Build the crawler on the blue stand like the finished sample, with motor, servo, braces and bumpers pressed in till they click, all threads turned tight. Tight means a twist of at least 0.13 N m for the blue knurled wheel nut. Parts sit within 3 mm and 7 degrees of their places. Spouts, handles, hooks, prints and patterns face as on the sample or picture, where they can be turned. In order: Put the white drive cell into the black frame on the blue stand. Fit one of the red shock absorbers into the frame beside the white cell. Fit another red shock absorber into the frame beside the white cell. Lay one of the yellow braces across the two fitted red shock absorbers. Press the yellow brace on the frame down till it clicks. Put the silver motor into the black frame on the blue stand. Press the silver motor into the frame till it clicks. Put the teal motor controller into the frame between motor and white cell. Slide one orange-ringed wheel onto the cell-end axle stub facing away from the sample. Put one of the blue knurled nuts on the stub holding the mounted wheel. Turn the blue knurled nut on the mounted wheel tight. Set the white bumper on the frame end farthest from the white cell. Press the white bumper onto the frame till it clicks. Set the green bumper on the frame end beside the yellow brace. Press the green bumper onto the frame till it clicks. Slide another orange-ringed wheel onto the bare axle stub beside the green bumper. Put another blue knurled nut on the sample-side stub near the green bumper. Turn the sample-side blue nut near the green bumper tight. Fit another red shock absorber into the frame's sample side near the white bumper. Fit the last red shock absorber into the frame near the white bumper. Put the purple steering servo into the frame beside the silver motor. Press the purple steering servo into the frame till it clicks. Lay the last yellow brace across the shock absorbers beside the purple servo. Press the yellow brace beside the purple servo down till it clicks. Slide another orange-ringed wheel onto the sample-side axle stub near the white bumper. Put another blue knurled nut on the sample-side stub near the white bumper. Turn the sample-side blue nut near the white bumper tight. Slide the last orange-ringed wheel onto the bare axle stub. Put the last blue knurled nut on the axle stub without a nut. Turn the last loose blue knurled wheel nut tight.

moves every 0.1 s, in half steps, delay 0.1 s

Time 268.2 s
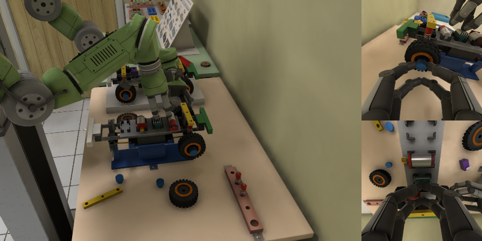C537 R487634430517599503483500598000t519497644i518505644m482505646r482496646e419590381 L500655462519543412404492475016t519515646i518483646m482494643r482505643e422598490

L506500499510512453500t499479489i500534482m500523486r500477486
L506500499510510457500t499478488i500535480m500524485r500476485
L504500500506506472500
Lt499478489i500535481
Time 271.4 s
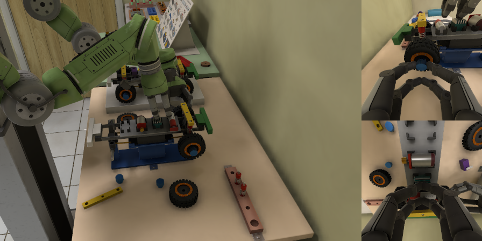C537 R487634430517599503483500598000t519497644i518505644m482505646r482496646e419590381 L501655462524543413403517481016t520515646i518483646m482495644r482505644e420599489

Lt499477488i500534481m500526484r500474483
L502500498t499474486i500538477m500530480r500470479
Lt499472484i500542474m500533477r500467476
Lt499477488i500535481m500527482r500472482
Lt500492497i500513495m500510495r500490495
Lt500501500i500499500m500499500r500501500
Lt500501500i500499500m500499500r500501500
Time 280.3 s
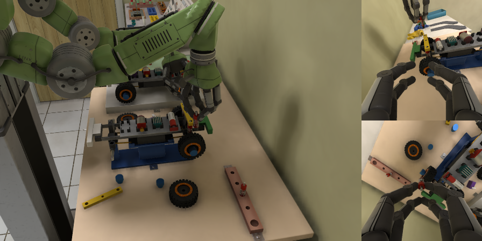C537 R507619415501600501425500566009t519487646i518513645m482504647r482494646e437578390 L503634470527542413405526483026t518521647i518479646m482479647r482521646e419593489

R371502555500496504500e414498470
R371502553500494502500e425502463
R369502553e438500454
R369508553502496504500e452496448
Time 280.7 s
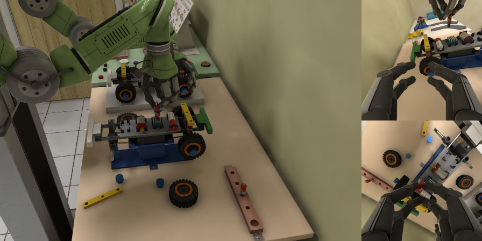C537 R480620426501600500423501564009t519487646i518513645m482504647r482494646e420579382 L503635470527542413405526483026t518521647i518479646m482479647r482521646e419594489

R371514553502496504500e474506448 Le500498500
R379528548e492514451 Le500496500
R394540543500498502500
R423548529
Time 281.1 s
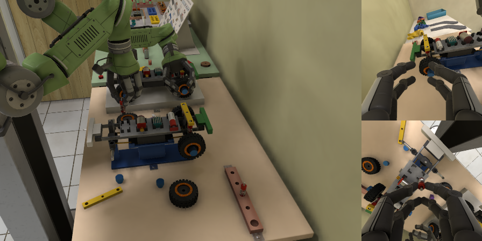C537 R456625436501600500422501562009t519487646i518513645m482504647r482494646e417580372 L503634470527542413405526483026t518521647i518479646m482479647r482521646e419594489

R452550518
R477538510
R490524503
R496512500
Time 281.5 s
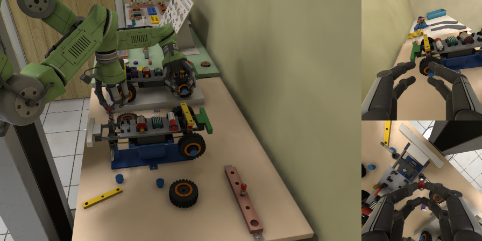C537 R450633439500600500422500562009t519487646i518513645m482504647r482494646e418583370 L503635470527542413405526483026t518521647i518479646m482479647r482521646e419594489

hold
R498500500
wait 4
R498500500
R500502500
R500506500
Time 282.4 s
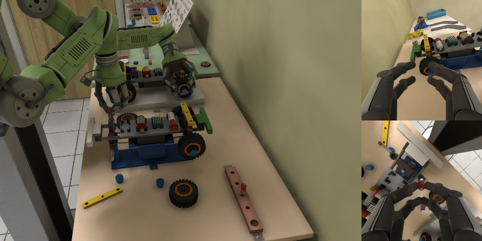C537 R450634439500600500421500562009t519487646i518513645m482504647r482494646e418584370 L503634470527542413405526483026t518521647i518479646m482479647r482521646e419594489

R500508500
R500508498
R500506498
R498508500
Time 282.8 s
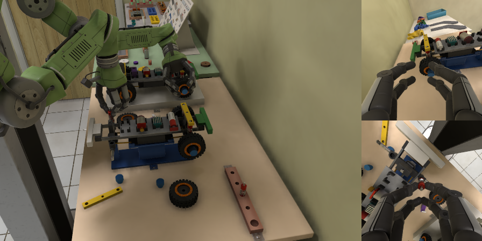C537 R450636439500600500421500562009t519487646i518513645m482504647r482494646e418584370 L503635470527542413405526483026t518521647i518479646m482479647r482521646e419594489

R498510500
hold
R498502500
hold
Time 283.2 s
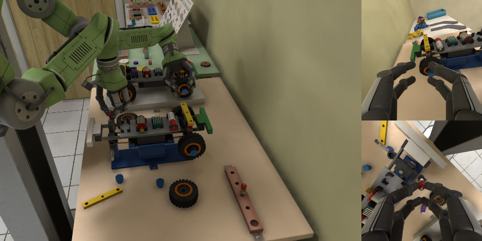C537 R450637439500600500421500562009t519487646i518513645m482504647r482494646e418585370 L503634470527542413405526483026t518521647i518479646m482479647r482521646e419594489

hold
hold
R498502498
R498504498t500512495i501484494m500481490r500519491
Rt500504498i500494498m500493497r500507497
